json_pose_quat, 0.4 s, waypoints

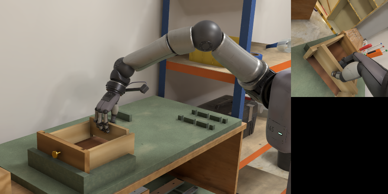R 552 -271 122, -2 -2 -100, 82 57 -3, 8, tips 13 27 105, 18 48 106, 4 47 106, -10 46 102. Base. Camera 884 923 612, -34 -89 -30, -94 34 4
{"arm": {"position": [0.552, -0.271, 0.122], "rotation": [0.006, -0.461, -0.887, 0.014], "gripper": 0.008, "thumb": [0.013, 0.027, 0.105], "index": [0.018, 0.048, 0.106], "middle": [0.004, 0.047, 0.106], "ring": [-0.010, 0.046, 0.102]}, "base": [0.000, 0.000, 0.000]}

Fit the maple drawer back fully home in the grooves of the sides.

{"arm": {"position": [0.552, -0.270, 0.104], "rotation": [0.005, -0.461, -0.887, 0.014], "gripper": 0.000, "thumb": [0.012, 0.038, 0.102], "index": [0.018, 0.041, 0.103], "middle": [0.003, 0.045, 0.104], "ring": [-0.011, 0.044, 0.102]}}
